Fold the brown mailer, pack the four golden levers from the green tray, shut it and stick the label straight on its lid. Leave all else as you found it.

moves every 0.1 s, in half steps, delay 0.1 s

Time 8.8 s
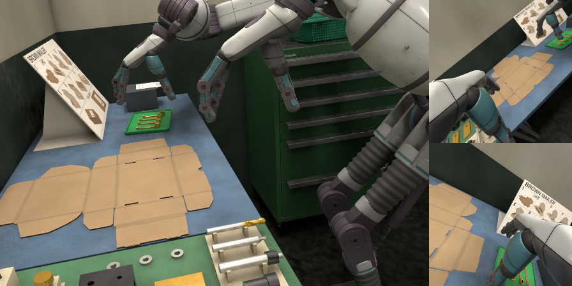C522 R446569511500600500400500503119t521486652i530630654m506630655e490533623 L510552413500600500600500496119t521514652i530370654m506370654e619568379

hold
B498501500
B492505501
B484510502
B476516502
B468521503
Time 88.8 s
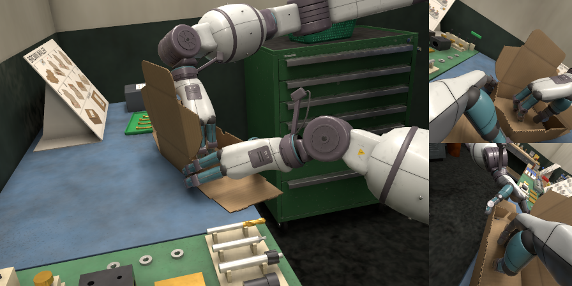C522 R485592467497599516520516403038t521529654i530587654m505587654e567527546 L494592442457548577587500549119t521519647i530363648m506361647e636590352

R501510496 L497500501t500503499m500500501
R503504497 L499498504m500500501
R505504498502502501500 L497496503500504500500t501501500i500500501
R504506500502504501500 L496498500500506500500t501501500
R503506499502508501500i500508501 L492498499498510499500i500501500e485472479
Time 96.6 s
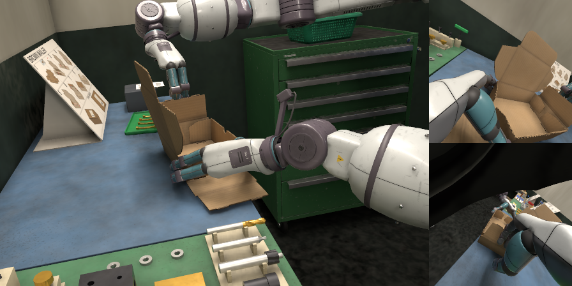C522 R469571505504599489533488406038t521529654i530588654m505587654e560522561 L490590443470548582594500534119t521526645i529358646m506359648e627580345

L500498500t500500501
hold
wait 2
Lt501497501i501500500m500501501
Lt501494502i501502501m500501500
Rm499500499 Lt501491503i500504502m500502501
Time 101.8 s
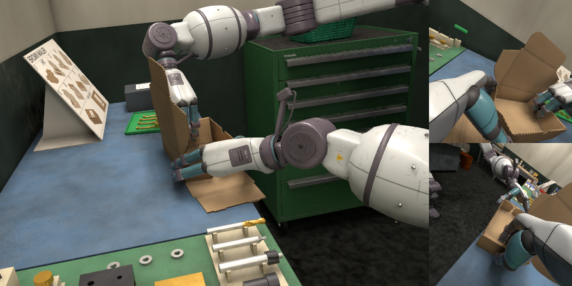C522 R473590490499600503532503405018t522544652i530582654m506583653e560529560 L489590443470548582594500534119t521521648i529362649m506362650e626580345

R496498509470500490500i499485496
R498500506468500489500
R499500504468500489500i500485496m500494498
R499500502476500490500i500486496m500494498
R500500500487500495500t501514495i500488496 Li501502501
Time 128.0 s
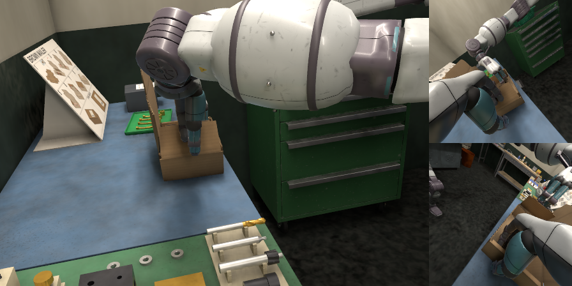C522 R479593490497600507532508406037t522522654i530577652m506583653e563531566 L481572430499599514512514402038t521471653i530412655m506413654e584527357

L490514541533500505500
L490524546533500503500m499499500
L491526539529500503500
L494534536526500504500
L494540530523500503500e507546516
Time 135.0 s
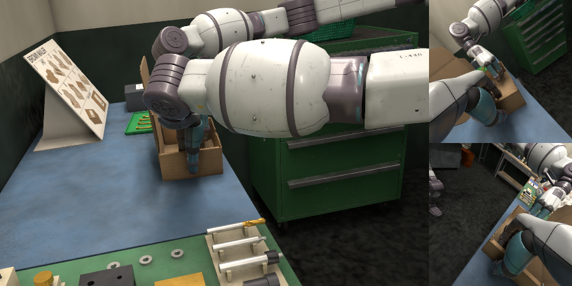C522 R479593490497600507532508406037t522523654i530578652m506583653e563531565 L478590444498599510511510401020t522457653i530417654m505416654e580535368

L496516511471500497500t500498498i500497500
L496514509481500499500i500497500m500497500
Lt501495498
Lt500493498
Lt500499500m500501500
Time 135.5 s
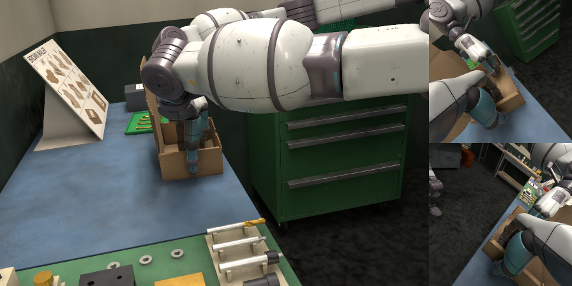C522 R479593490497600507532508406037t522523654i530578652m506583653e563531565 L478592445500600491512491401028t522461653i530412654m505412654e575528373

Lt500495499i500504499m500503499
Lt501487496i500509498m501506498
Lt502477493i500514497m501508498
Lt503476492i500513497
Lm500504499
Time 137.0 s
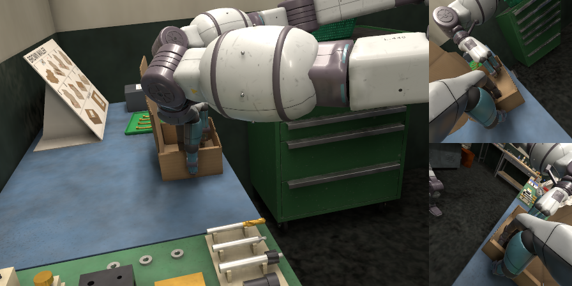C522 R479593490497600507532508406037t522523654i530577652m506583653e563531566 L478592444500600500511500401016t521456652i530420653m506419653e577531371

L500502500527500502500i499508498
L497502501527500502500
L499502502527500502500t503480493i499509498m500505498e516530487
L500504500527500502500i500509498
L500502500527502502500
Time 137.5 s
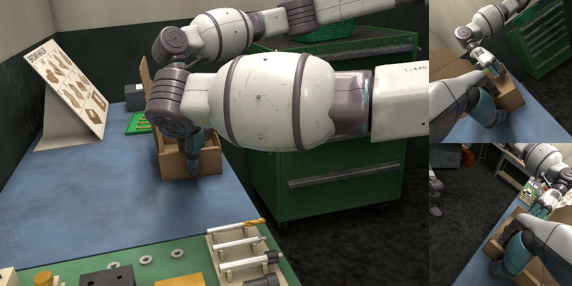C522 R479593490497600507532508406037t522523654i530577652m506583653e563531566 L478592443497597523512523403014t521455651i529421653m506420653e582539366

L500502500526502504500m500504499
L499502504518500503500
hold
hold
hold
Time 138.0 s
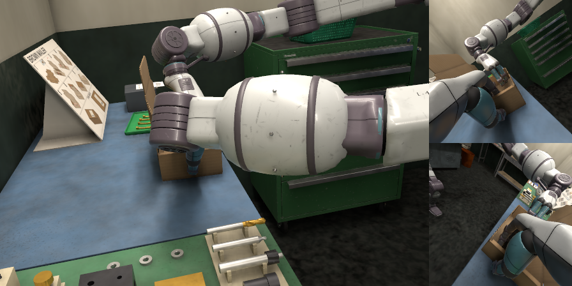C522 R479593490497600507532508406037t522523654i530577652m506583653e563531566 L478592443495593536511537408013t521454651i530421653m506420653e585545365

hold
L499500513484500498500t503488497i500504499m500502499
L501500518465500495500t503492498i500501499m500501499
L503500520455502493500t503496499i500499500m500499500e470436516
L501504520455502493500t502497500i500497501e465436527
L499506519455500495500t502498499i500496501m500497501e467440534
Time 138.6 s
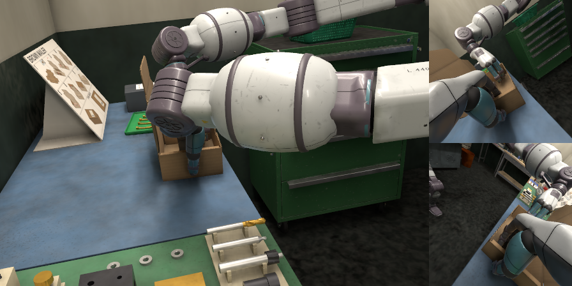C522 R479593490497600507532508406037t522523654i530577652m506583653e563531566 L479591443498599517511517402014t521456652i530421653m506420652e581537366

L500506517455500495500t501507501i500501501m500501502e466446542
L500508517453500494500t501508501e464446552
L497510514457500494500t501507501
L497506507471500497500t501504500m500502500
L497504501
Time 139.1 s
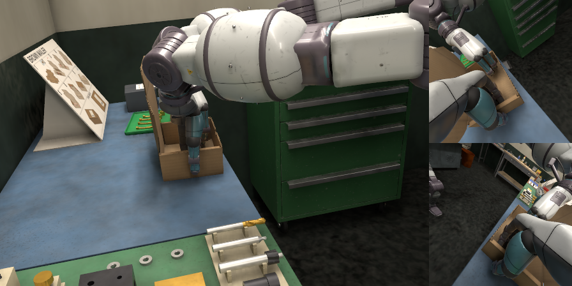C522 R479593490497600507532508406038t522523654i530578652m506583653e563531566 L479592446502597477511477403024t521465654i530420654m506420655e573524378

Lt500499500
Lt500497500
Lt500498500
Lt500496500i500499500
L497504497503500499500i500501500
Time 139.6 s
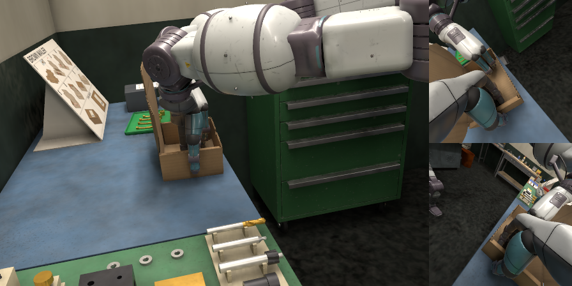C522 R479593490497600507532508406037t522523654i530578652m506583653e563531566 L479592446503596472511472405024t522465653i530420654m506420655e572522379

L498504495t501488497i500507498m500504498
L498504495t502479493i500514496m500508497
L498504495t502476492i500517495m500511496
L498502495502500501500
L499500497504500500500i499514495m500508497
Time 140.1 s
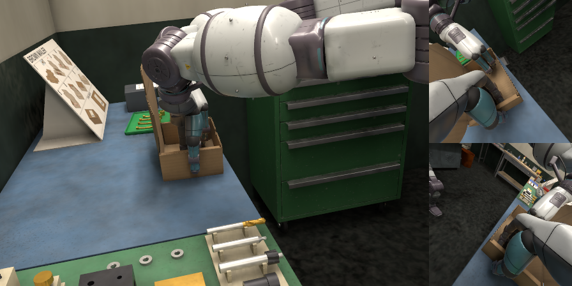C522 R479593490497600507532508406037t522523654i530577652m506583653e563531566 L479593445503596473511473404013t522458652i530424654m506423654e572523379

L498500499508500501500t502482494m500504499
L498500499508500501500i499510496
L499498497510500502500t502482494
L497500497511500500500t502481493i500511496m500505498
L497500497511500500500i500512496m501506498
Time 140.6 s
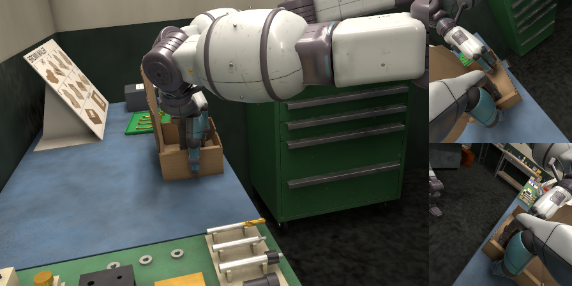C522 R479593490497600507532508406037t522523654i530577652m506583653e563531566 L479592444502598480511480403005t522454651i529429653m506428653e574525375

L497500497509500499500m501507498
L497498497508500501500i500513496
L497500497506500500500
Li500514495m500508496
hold
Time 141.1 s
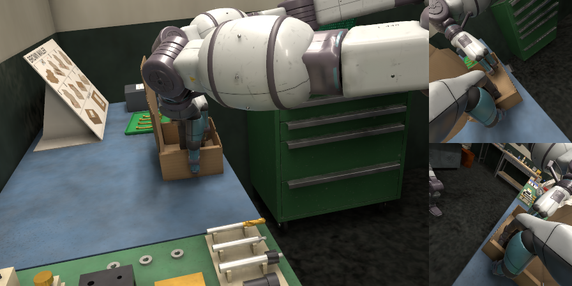C522 R479593490497600507532508406037t522523654i530577652m506583653e563531566 L479592443501599488511488401004t522453651i529428654m506428654e575527372

hold
R498480499
R498438499 L498502499
R499396497t500506499i500506501e496446511 L500504500
R501384496499504502500e496442516
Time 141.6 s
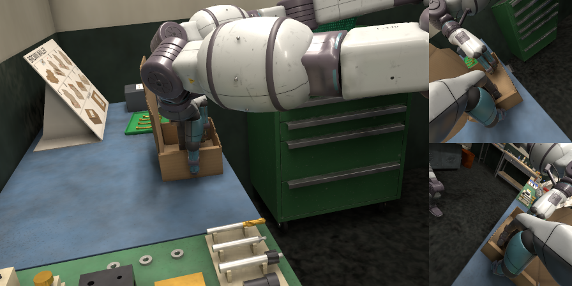C522 R479588490498600508532508406042t521523654i530583654m506587655e562528566 L479592443502599488511488401004t522453651i529429653m506428653e576527372

R510412487490524503500t500507500e513468544 L502504501
R517456479481546503500t500503500 L497504501
R521488474476560506500t500500501 L488504504500498500500
R523500468474566507500t500499500 L479504504500494500500
R527500466471566508500e551518587 L473504504500494500500
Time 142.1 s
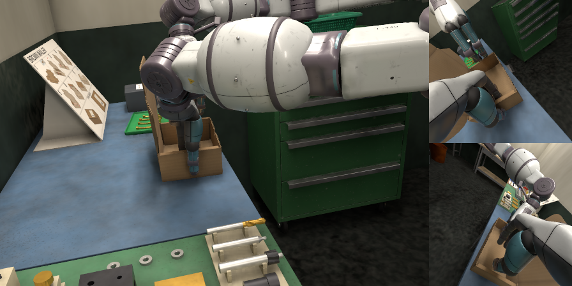C522 R482570485495600499504500400037t521530653i530587655m506588655e567523580 L478592443502599488512488401004t522453651i529429653m506428653e575527373

R527500466471566508500e548508578 L471504501499494502500
R523502468471560508500e540500561 L475504503497494501500t502481494i500513495m500509496
R521506470474554507500e534516544 L476504501498494499500
R519508469478550506500e528540526 L477504504500494500500
R517510464479546509500e520554510 L480504503
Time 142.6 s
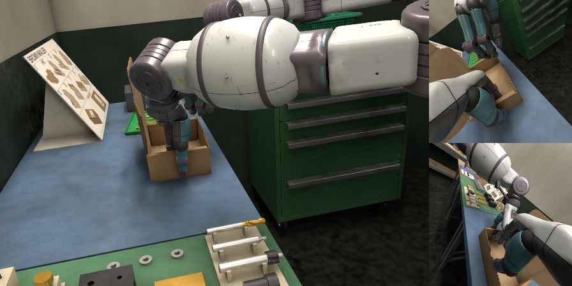C522 R488569476484597483451477416038t521529653i530587655m506588655e578525597 L472592444502599488517488402004t522453652i530429653m505428653e572527380

R516510461482542512500 L480506501499496502500
R515512458483542515500 L480506501499494502500
R509516450484542517500 L480504503
R505522439487542521500 L480506503500496500500
R503524434488542523500 L480506503500496500500
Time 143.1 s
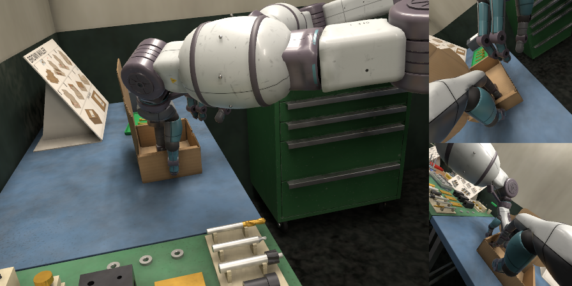C522 R491571466467591477427459446038t521529653i530587655m506588655e581542595 L467592445502599488521488403004t522453652i530429653m505428653e570526386

R498528426487548527500e496618397
R491532421486550529500e496616376
R472528435491536522500e493580394
R454522460e491532432 Lt501482493m501510495
R460514486e491506468
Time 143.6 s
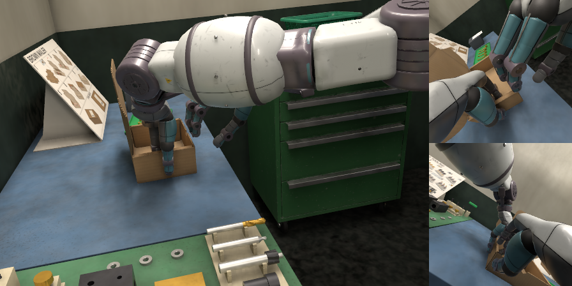C522 R488577448442580484422440480038t521529653i530587655m506588655e580568570 L464592445503599488523488403004t522453652i530429653m505428653e569526389

R484508498
hold
hold
hold
hold
hold
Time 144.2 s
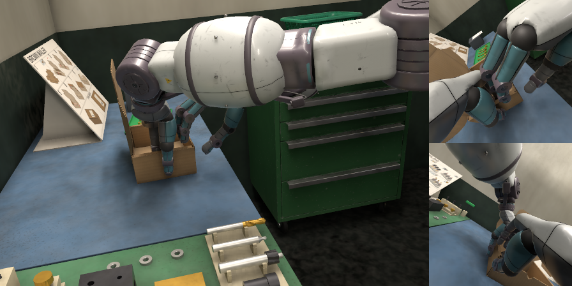C522 R483578446440579486423439482038t521529653i530587655m506588655e579569566 L464592445502599488523488403004t522453652i530429653m506429653e569526389

R498502499
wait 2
R500502500
hold
R500506500 Lt501486496i499509497
R503514499500502500500 Lt501489497i500507498m501509496
R503522497 Lt500491497m501507496
R501524496 Lt500492498i500506498m501506497
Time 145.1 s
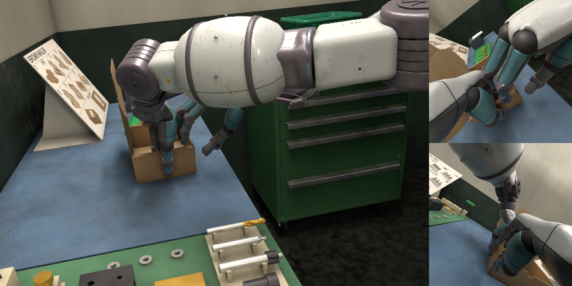C522 R483580446440579486423439482038t521529653i530587655m506588655e579570566 L464592445502599488523488403004t522454652i529429654m506429653e569526389

R501524498 Li500505498
R500526500 Lt500493498m500505498
R500532500e506508500 Li500504499
R497540501m500497500e504506500 Lt501493498
R494542500m500494500 Lm500505498
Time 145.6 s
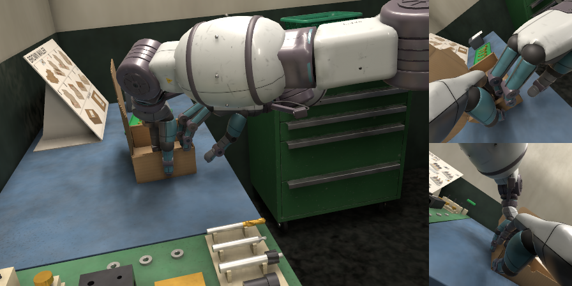C522 R484583446439578486424437483041t521529653i530587655m506592654e581572565 L464592445502599488523488403005t521455652i530429654m506429653e569526389

Rm500492500
Rm500490501
Rm501488501 Lt502494498
R491534501m501487501
Rm501486500 Lt501497499i500502499m500503499
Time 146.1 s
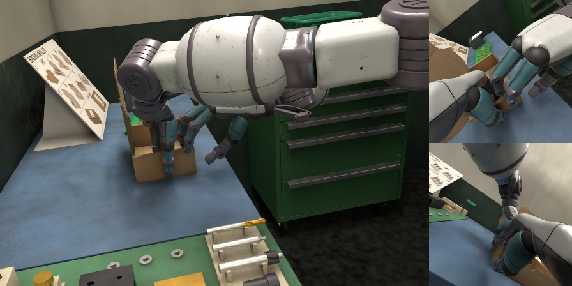C522 R484584446437576486426435483041t521529653i530587655m505594654e582573565 L464592445502599488523488403006t520455652i530428654m506428653e569526389

Rm501486499 Lt500499500i500501500m500501500
Rm501485499 Lt500501500i500499500m500499500
Rm501484498
Rm500483498 Lt500501500i500499500m500499500
Rm500482497 Li500499500m500499500
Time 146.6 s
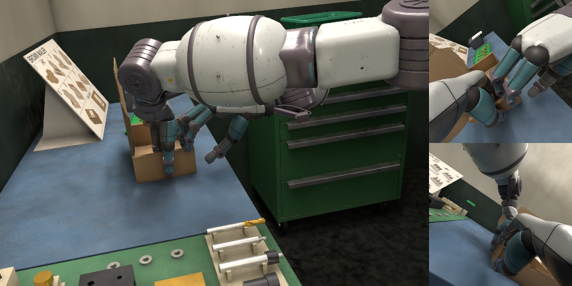C522 R484584446436576486426435483041t521529653i530587655m506593655e582573565 L465592445502599488523488403008t520456652i530427654m506427654e569526389

Rm501481497 Lt501504500i500495500m500495500
Rm501481497 Lt501508500i500491500m500491500
Rm501480496 Lt501508500i500493500
Rm501480496 Lt501506501m500496501
Rm501479495
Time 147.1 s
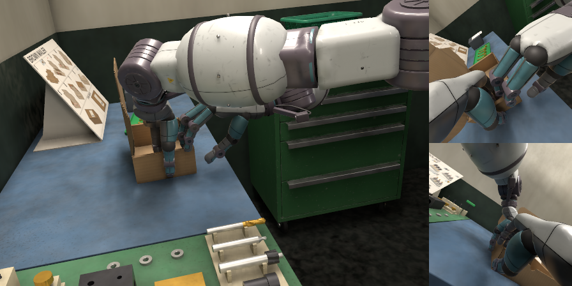C522 R484583446436576486426435483040t521529653i530587655m506592656e582573565 L465592445502599488523488403023t521463652i530420654m506419654e569526389

Rm501478495 Li500499500
hold
Rm501477495
R494540500m501477494
hold
Rm500476493
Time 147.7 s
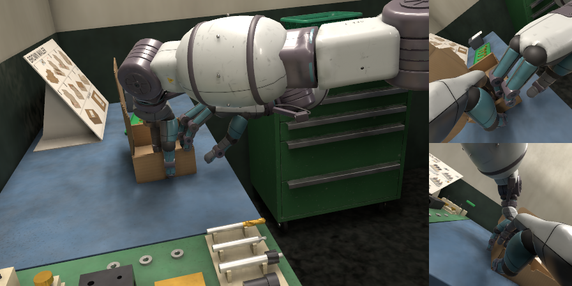C522 R484583446436576486426435483040t521529653i530587655m506591656e581573565 L465592445502599488523488403027t521466653i530418654m506418655e569526389

hold
Rm500475493
hold
Rm502475492
hold
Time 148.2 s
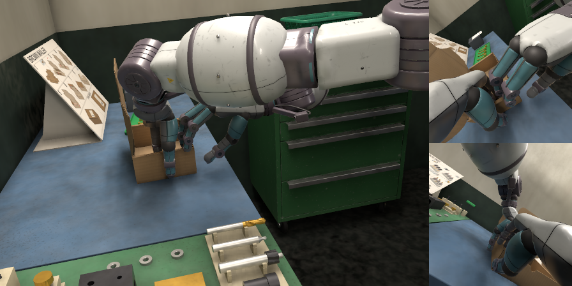C522 R484583446436576486426435482040t521529653i530587655m504590655e581573565 L465592445502599488523488403027t521466653i530418654m506418655e569526389

Rm502474492
L494506500
Rm501473492 L494508500
Rm501473491
L494506500
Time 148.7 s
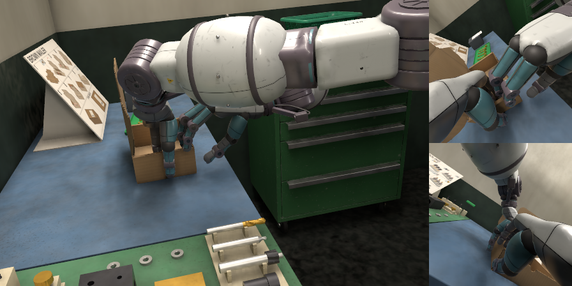C522 R483583446436576486426435483040t521529653i530587655m506590655e581573565 L465592445502599488523488403027t521466653i530418654m506418655e569526389

hold
R496538500m502472491
R497522501
R501502503
R513486512501496487500m500473490
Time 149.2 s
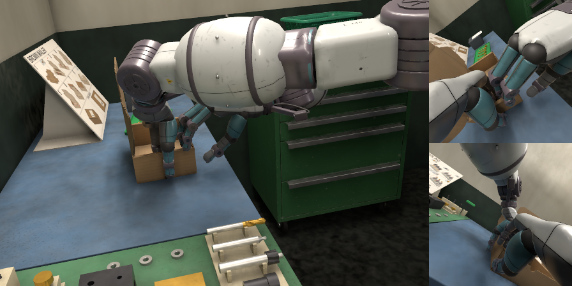C522 R483583446437576486426435482037t521529653i530587655m507585654e581573565 L464593445502599488523488403027t521466653i530418654m506418655e569527389

R523478522502492484500e493466538
R534472538505488483500m500488495e496452559
R542468545505484483500m499509504
R531480534503488486500m499522508
Rm499523508
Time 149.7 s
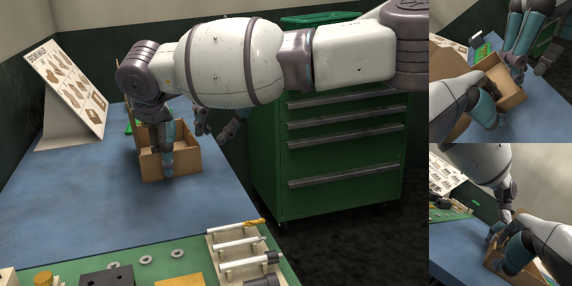C522 R492576454448584483421445473028t521529653i530587655m507567648e581564576 L464593445502599488523488403027t521466653i530418654m506418655e569526389

Rm499515504
Rm500507502
R500500500
hold
R501498503
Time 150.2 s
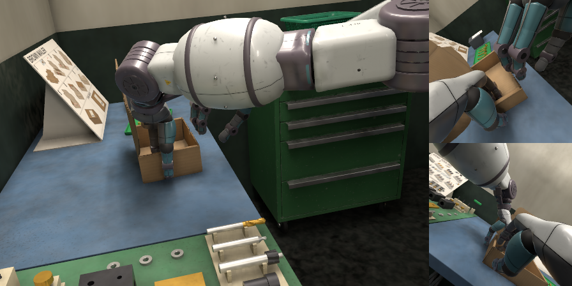C522 R492576454450585483420447472038t521529653i530587655m506587655e581563579 L464593445502599488523488403027t521466653i530418654m506418655e569526389

hold
R499500502
hold
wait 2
R501496498e507512494 L500496500
R501482498e526540478 L499480502e504508510
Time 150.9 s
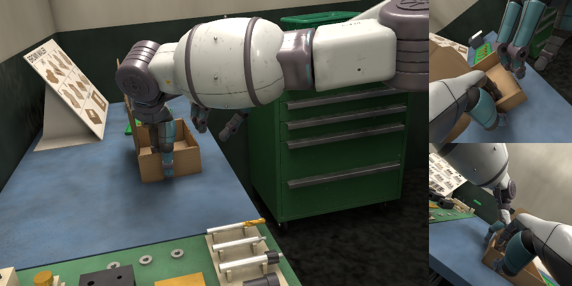C522 R492576455450585483420447472038t521529653i530587655m506587655e581562579 L464593445502599488523488403027t521466653i530418654m506418655e569526389

R500462500499500502500e541550463 L497460501e508510523
R499448502e547544454 L498446499499500502500e510502530
R499438502e545530447 L499434497e511486532
R500448500e538510455 L501444498e510474534
R500456500e535498462 L500456500e507466535
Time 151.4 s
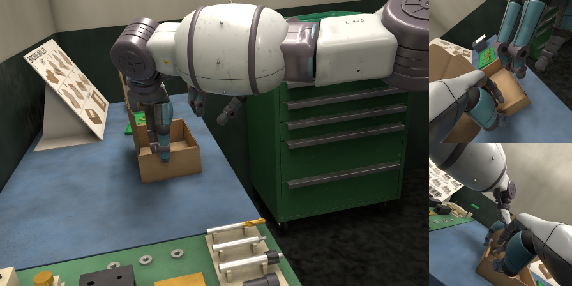C522 R492564454449584482420446472038t521529653i530587655m506587655e590571570 L463581445501599489523489403027t521466653i530418654m506418655e571526394

R500462500e532492468 L499464502e508462538
R500464500e534492464 L499462502e508458540
R500466500e537492461 L502466501e510454545
R503476499e545494458 L504478500e511448554
R504494500e552500456 L506498502499500497500e508440566
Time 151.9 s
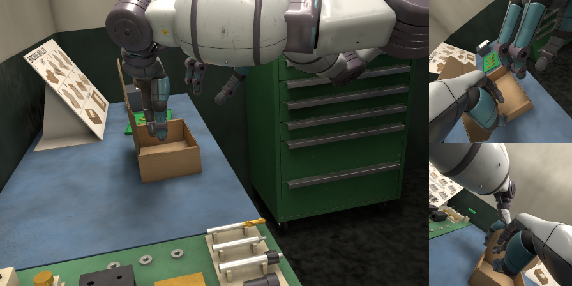C522 R492552454449584482420446472038t521529653i530587655m506587655e598569560 L463569445501599488523488403027t521466653i530418654m506418655e573515404

R504512500501500498500e542516461 L506514502e503466551
R502518501e522518477 L503518503499500497500e500496522
hold
L493492497
hold
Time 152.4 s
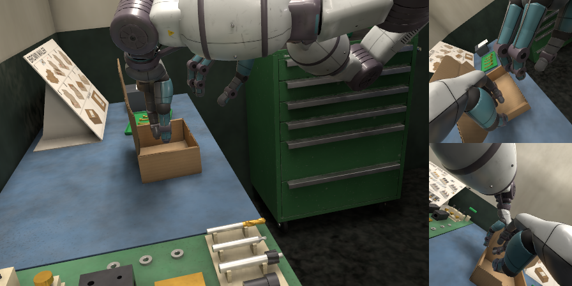C522 R493554455450585482420447472038t521529653i530587655m506587655e607572553 L464571446503599488523488403027t521466653i530418654m506418655e574509414

R506500507503498499500t500503500i500498500m500497500 L506498491500498500500
R514504523507486492500t500505500i500495500m500494500 L513492467502492501500
R524506538512476487500 L523486438501488503500
R531510547514470482500i500498500m500499500 L533486418504484501500
R539514552517464479500t500499500i500499500m500499500 L539482408506482502500
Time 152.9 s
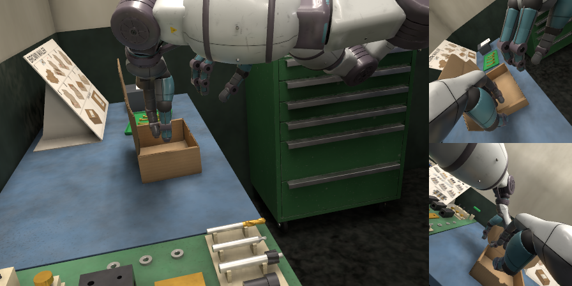C522 R495554459455588483421452463030t522533653i530583655m506583655e605568560 L466569439503599488528488405027t521466653i530418654m506418655e578516403

R544512563519460475500t500501500i500499500 L543480399506480502500
R545514565519458473500t500504499i500497499m500497499 L544480397504480501500
R545514565519456473500t500501500i500499500m499500500 L544480395504478500500
R546516564519456473500 L543480394506478500500
R544516563521458474500m500501500 L543482394506480502500e556520415
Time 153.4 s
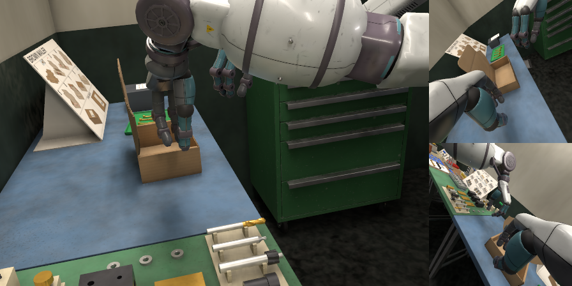C522 R508559474479597488433476430025t522535653i530581654m506581654e602552583 L477564414502600492545492411027t521466653i530418654m506418655e591531377

R544516561521458474500 L543480394504480501500
R539514552518464477500 L543478394504480501500
R522508531509480484500 L544482397504480501500
L544482397504480501500
R500498500501498498500 L543480394506478502500
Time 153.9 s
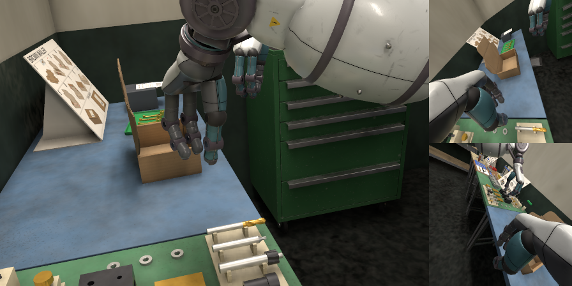C522 R519563488499600500455499410027t521534653i530582655m506582654e601542592 L488559386500600497561497420027t521466653i530418654m506418655e607536356

L536482411504482500500
L521490453503490499500
L504496489
hold
hold
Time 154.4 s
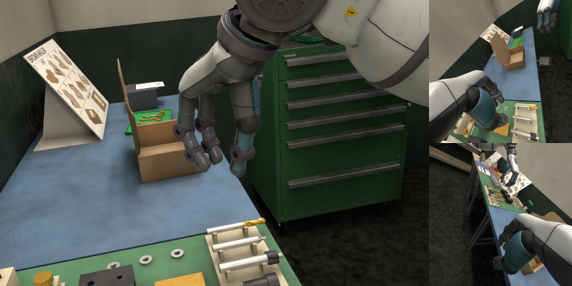C522 R519562488499600500456500410028t521534653i530582655m506582654e601542592 L496555369500600500570500429027t521466653i530418654m506418655e617537346

R500500500 L500500500
hold
R501500498 L503498497
R501500498 L505496498
R501500498 L504496500
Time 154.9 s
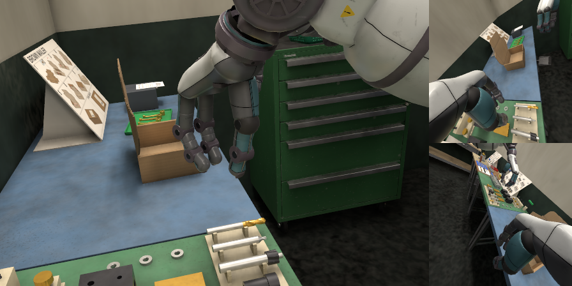C522 R519563488499600500456500410028t521534653i530582655m506582654e601542592 L495555369500600500570500429027t521466653i530418654m506418655e616537346

R501500498
hold
hold
hold
B500499500
B501497501
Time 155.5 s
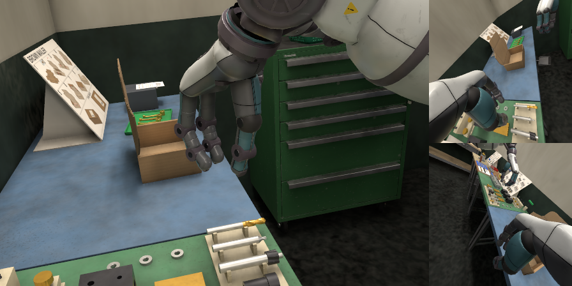C522 R519563488499600500456500410028t521534653i530582655m506582654e601542592 L496555369500600500570500429027t521466653i530418654m506418655e617537346

B502494503
B503490505
B505486506
B506483508
B507480509
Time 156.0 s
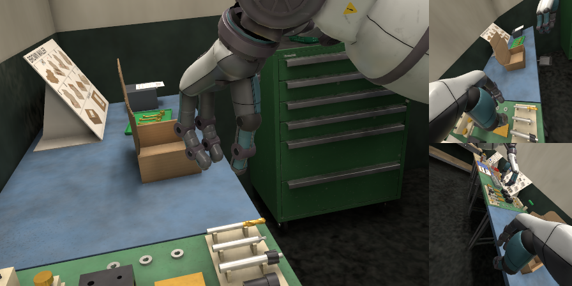C522 R517563489499600500458500409028t521534653i530582655m506582654e598542594 L496555370500600500571500430027t521466653i530418654m506418655e617537348

B507478510
B508475511
B510473513
B511470514
B511468515
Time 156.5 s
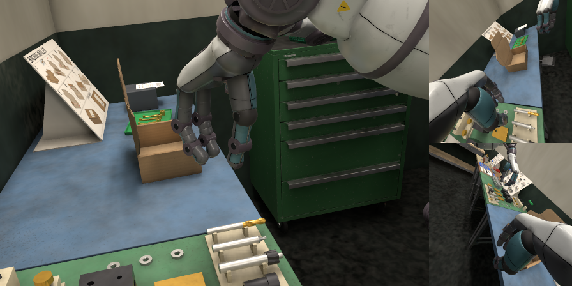C522 R511563494499600500461500408028t521534653i530582655m506582654e588542602 L495554374500600500574500433027t521466653i530418654m506418655e616537357

B512466516
B512464517
B513462517
B513462517
B514461518
